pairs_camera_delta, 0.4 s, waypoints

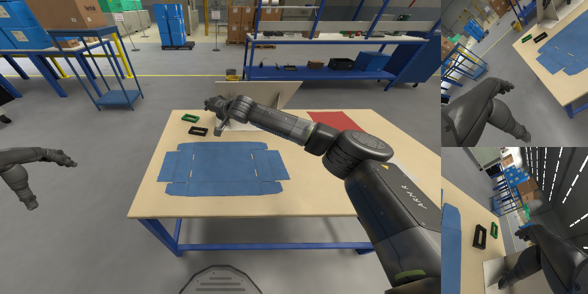R -20 -142 668, 1 16 99, -77 -63 11, 96, tips 15 -12 123, 21 106 124, 4 106 125, -13 107 122, -28 104 102. L -418 87 368, 0 72 70, 0 70 -72, 96, tips 15 12 123, 21 -106 124, 4 -106 125, -13 -107 122, -28 -104 102. Base. Head 0 39. Camera 530, 0 -72 -70

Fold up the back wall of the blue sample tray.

R: position x=+56 y=+54 z=+4 rotation rx=-24.5 ry=+11.7 rz=+17.6 thumb thumb_x=+0 thumb_y=+0 thumb_z=+0 ring ring_x=+0 ring_y=+0 ring_z=+0 | L: position x=+0 y=+0 z=+0 | base forward=+0 left=+0 turn_left=+0.0
